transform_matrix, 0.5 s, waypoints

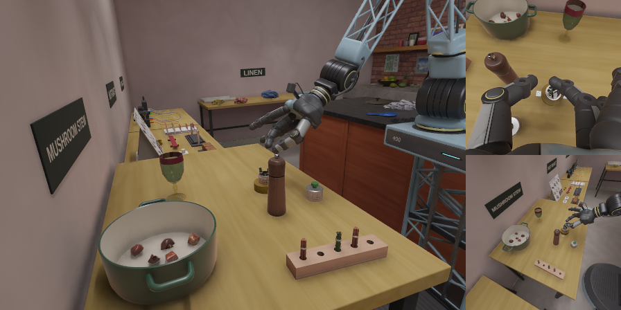R 684 33 155, 76 10 -64, 14 -99 0, 20, tips 0 -22 176, 30 120 161, 0 20 178, -30 118 163. Camera 960 740 384, -20 -93 -32, -97 23 -5
matrix: 0.631 0.135 0.764 0.684 0.090 -0.991 0.102 0.033 0.771 0.004 -0.637 0.155; gripper: 0.020; thumb: 0.000 -0.022 0.176; index: 0.030 0.120 0.161; middle: 0.000 0.020 0.178; ring: -0.030 0.118 0.163

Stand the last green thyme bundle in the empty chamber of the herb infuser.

matrix: 0.606 0.301 0.736 0.677 0.198 -0.954 0.227 0.182 0.770 0.008 -0.638 0.219; thumb: 0.000 -0.023 0.176; index: 0.030 0.125 0.157; middle: 0.000 0.021 0.178; ring: -0.030 0.125 0.157
